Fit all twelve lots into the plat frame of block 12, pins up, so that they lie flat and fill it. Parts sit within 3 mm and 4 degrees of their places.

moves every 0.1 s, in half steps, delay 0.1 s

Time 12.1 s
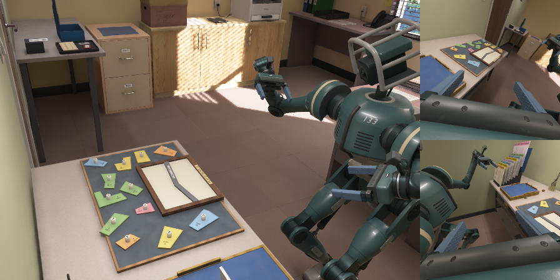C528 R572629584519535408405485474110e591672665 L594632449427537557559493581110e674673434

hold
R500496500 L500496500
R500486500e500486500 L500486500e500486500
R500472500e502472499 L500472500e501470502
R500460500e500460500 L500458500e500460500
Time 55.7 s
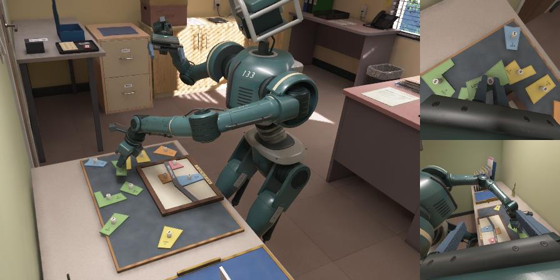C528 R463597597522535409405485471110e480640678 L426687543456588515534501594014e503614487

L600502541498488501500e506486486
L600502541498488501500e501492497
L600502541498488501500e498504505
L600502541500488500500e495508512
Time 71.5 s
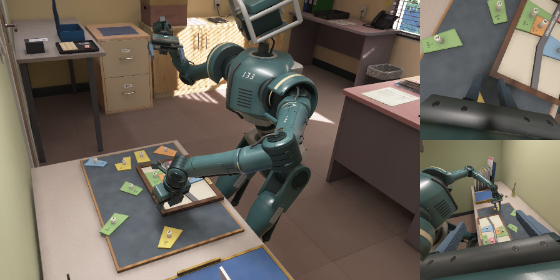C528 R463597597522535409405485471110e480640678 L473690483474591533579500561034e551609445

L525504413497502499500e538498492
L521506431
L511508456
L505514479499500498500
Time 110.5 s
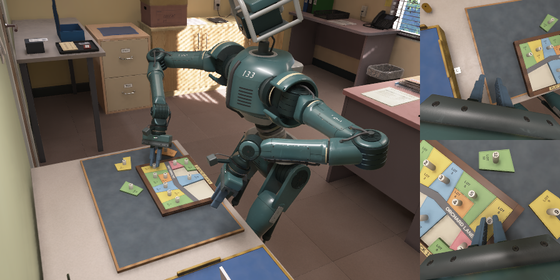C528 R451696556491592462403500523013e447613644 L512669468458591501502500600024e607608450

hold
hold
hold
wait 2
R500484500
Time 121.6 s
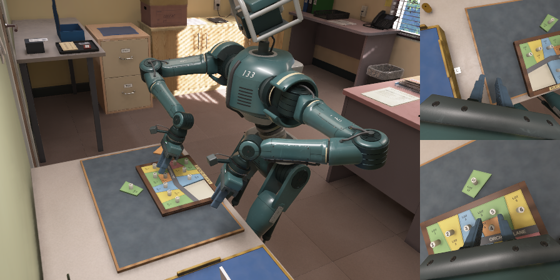C528 R456689538460591486469501595033e445614606 L512669468458591501502500600024e607608450

R412500450500464500500
R424502456498468501500
R440506466498474501500
R464512478498484501500
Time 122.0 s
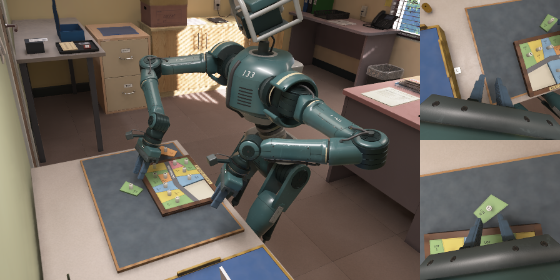C528 R438689528465591477446501584033e444612608 L512669468458591501502500600024e607608450

R484514490500492500500e502502490
R496514497
R499508498
R500506500
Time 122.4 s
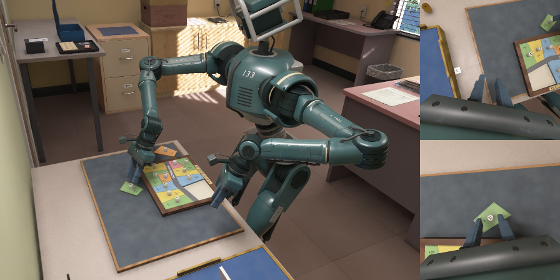C528 R434692526466591475441501581033e444612607 L512669468458591501502500600024e607607450

hold
hold
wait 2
R500508500
R499518498498500501497
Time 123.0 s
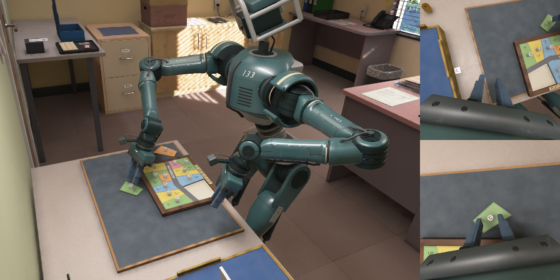C528 R434692526466591475441501581033e445613607 L512669468458591501502500600024e607607450

R495526496
R495526496
R498520496500500500497
R497510499
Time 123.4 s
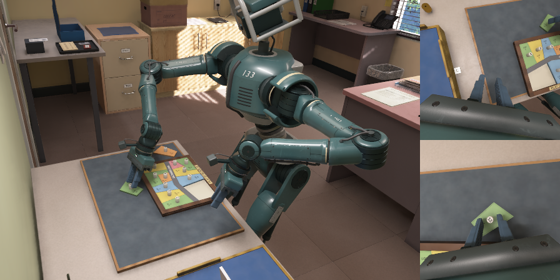C528 R434697525466590474441501581030e445616606 L512669468458591501502500600024e607607450

R498504501
R500502500
R500500500500502500479
hold
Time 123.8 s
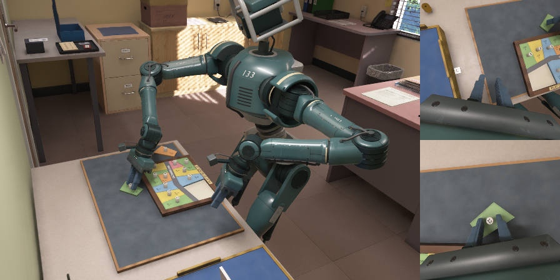C528 R433698525466590474441501581027e445617606 L512669468458591501502500600024e607607450

hold
hold
hold
hold
R500484500
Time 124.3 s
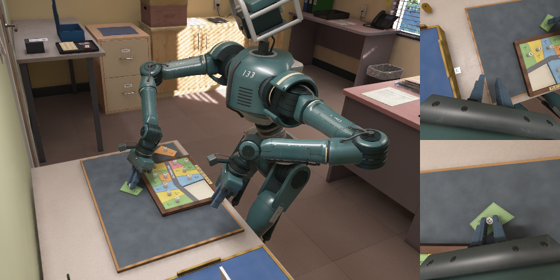C528 R433698525465590474442501581013e445617606 L512669468458591501502500600024e607607450

R502466499500498500500
R506450499
R515446499501494502500
R537462497501486502500e497470504
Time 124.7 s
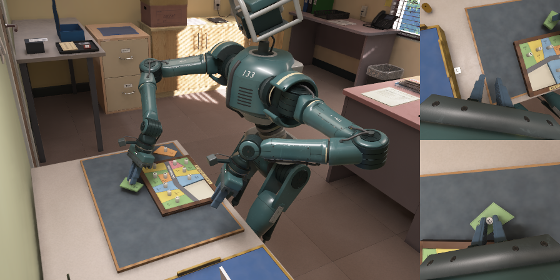C528 R434692525466590474441501581013e445613607 L512669468458591501502500600024e607607450

R559484492501478502500e499482498
R578496490501472502500e502496490
R589500490503468501500e503496483
R594500490501466502500e503496480
